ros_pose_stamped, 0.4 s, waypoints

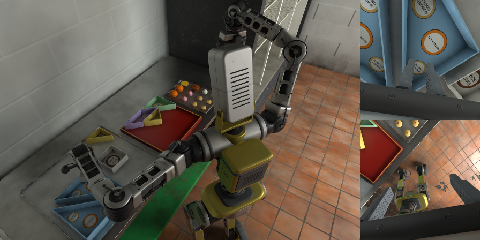R 363 -176 432, 0 0 -100, 0 -100 0, 110. L 204 571 77, 0 -1 -100, 94 -35 0, 22. Base. Camera -485 455 1031, 65 -28 -70, -41 -91 -1
right_pose: {position: {x: 0.3630, y: -0.1760, z: 0.4323}, orientation: {x: -1.000, y: 0.000, z: 0.000, w: 0.000}}
right_gripper: {position: 0.1100}
left_pose: {position: {x: 0.2043, y: 0.5709, z: 0.0766}, orientation: {x: 0.823, y: 0.568, z: -0.002, w: 0.002}}
left_gripper: {position: 0.0216}
base: {forward: 0.0000, left: 0.0000, turn_left: 0.000}

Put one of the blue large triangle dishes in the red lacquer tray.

right_pose: {position: {x: 0.3630, y: -0.1759, z: 0.4324}, orientation: {x: -1.000, y: 0.000, z: 0.000, w: 0.000}}
left_pose: {position: {x: 0.1763, y: 0.6091, z: 0.0623}, orientation: {x: 0.783, y: 0.622, z: 0.000, w: 0.001}}
base: {forward: 0.0000, left: 0.0001, turn_left: 0.000}
